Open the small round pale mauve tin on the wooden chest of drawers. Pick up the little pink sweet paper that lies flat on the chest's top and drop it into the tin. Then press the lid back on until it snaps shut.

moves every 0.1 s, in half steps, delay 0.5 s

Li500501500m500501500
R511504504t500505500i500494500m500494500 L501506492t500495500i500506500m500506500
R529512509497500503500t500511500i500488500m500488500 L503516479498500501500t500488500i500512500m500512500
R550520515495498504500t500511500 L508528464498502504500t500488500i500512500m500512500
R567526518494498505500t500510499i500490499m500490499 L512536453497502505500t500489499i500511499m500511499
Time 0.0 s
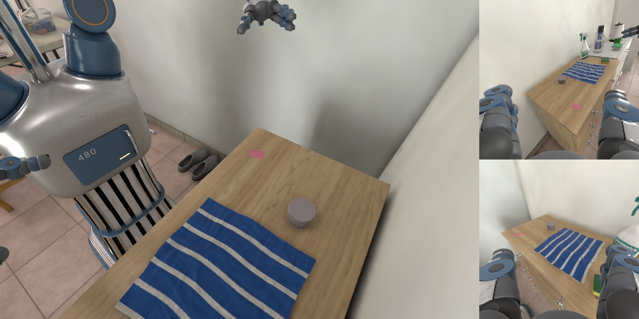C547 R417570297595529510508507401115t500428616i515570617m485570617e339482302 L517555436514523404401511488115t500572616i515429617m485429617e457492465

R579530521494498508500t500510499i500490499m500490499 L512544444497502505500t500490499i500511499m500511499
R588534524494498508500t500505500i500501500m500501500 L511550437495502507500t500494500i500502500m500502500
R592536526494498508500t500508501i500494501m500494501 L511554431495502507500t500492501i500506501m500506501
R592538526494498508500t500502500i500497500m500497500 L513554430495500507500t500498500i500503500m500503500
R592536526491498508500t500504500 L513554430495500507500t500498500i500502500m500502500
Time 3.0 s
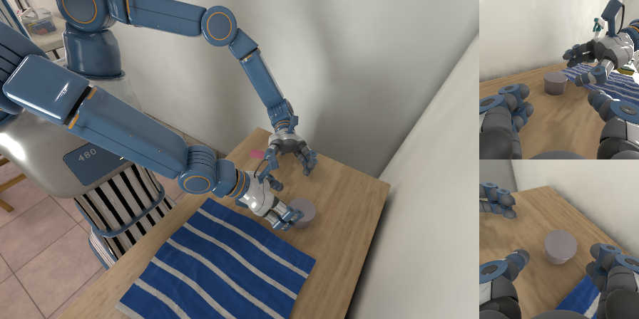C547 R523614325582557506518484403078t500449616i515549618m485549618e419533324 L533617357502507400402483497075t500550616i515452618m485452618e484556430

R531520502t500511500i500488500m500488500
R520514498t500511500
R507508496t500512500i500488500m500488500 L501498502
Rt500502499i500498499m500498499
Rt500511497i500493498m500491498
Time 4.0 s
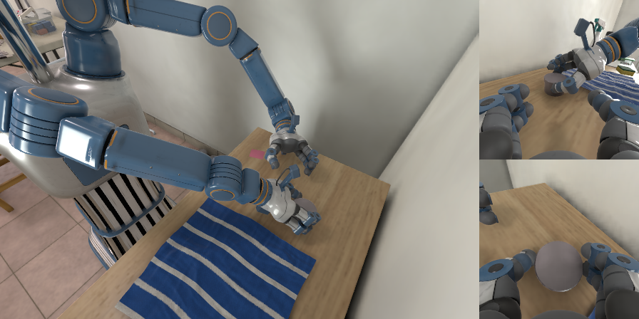C547 R535621326582557506518484403059t500458616i515537617m485542618e419560328 L534617357502507400402483497075t500550616i515452618m485452618e484556430

R498476501500498500500t500518494i500497500
R497464500500492500500t500517494i500500501m506470492
R494462502500484500500t500515495i500502501m506474494
R494462502500480500500t500514495m506475494
R494462502500478500500t500513496i500503501m506476495
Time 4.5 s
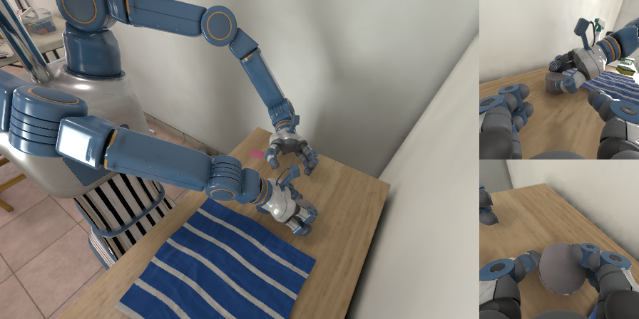C547 R535621326582557506518484403045t500465614i515521612m482545617e419560328 L534617357502507400402483497075t500550616i515452618m485452618e484556430

R494466502500482500500m506475494
R494474502502486499500t500512496m506474494
R496484501502490499500i500502501
hold
hold
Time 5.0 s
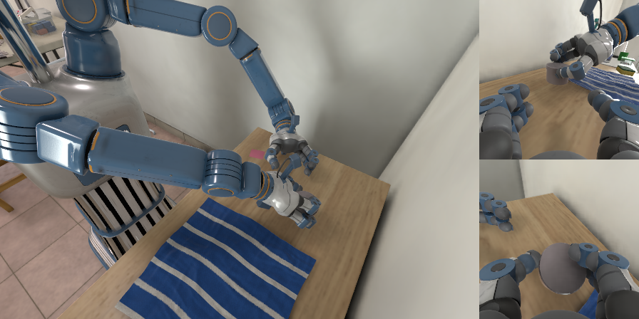C547 R534612326580558515530484406045t500466614i515521613m482545617e417556322 L534617356502507400402483497075t500550616i515452618m485452618e484556430

R500500503
Rt500514496i500499500
hold
L499498496
L498498480
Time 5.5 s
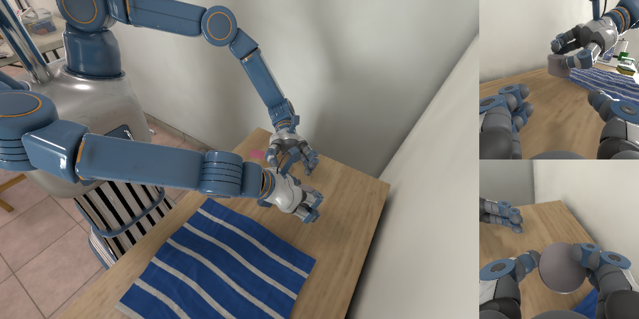C547 R533607326579557523538484409047t500465615i515523614m483545618e415556319 L534617357502507400402483497075t500550616i515452618m485452618e484556430

L498498459
L498498438
Rt500513496i500501500m505475494 L499498429
L499498432
Ri500502500m505476494 L497498439
L499498448
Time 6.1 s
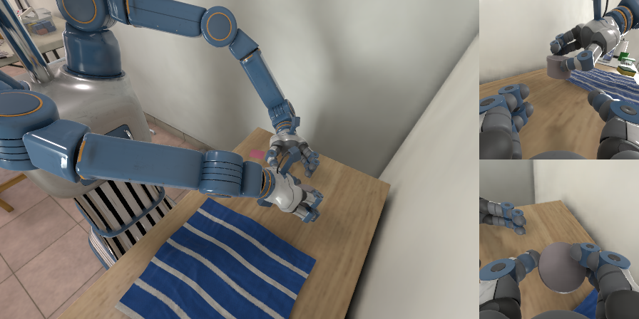C547 R533607326579557523538484409047t500464615i515522614m484545618e416556320 L534617352502507400402483497075t500550616i515452618m485452618e483556427

Ri500501500m504475494 L499498453t500497500i500503500m500503500
L498500459t500492500i500508500m500508500
Rt500514496i500499500 L499500469t500488500i500511500m500511500
L498498483t500488500i500512500m500512500
Lt500491500
